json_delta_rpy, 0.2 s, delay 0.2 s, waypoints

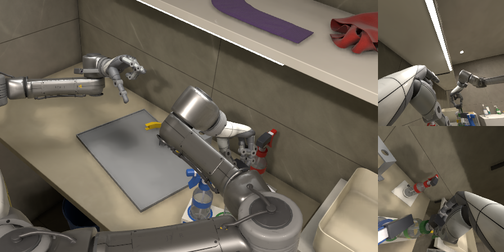R 656 -191 274, 3 -46 -89, 100 -4 5, 16, tips 16 32 134, 24 65 135, 7 65 135, -11 47 60. L 603 219 308, -11 -96 -27, -36 29 -89, 74, tips 9 10 133, 16 -113 134, 7 -47 81, -11 -43 72. Base. Camera 29 -606 976, 55 55 -63, 76 -65 10

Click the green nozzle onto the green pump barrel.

{"right": {"position": {"x": 0.3, "y": 0.2, "z": 0.4}, "rotation": {"roll": 0.2, "pitch": 0.0, "yaw": 0.0}, "grip": 0.01, "thumb": {"thumb_x": 2.9, "thumb_y": 47.6, "thumb_z": -25.0}, "index": {"index_x": -3.0, "index_y": -25.0, "index_z": -11.7}, "middle": {"middle_x": -2.0, "middle_y": -23.7, "middle_z": -13.2}, "ring": {"ring_x": 0.0, "ring_y": 0.1, "ring_z": 0.0}}, "left": {"position": {"x": 0.7, "y": 0.0, "z": -0.5}, "rotation": {"roll": -0.3, "pitch": 0.2, "yaw": -0.3}, "grip": 0.72, "thumb": {"thumb_x": -0.4, "thumb_y": 1.1, "thumb_z": 0.1}, "index": {"index_x": -0.2, "index_y": -0.2, "index_z": 0.7}, "middle": {"middle_x": -0.1, "middle_y": -0.2, "middle_z": -0.1}, "ring": {"ring_x": 0.0, "ring_y": 0.0, "ring_z": -0.1}}, "base": {"forward": 0.2, "left": 0.1, "turn_left": 0.0}}
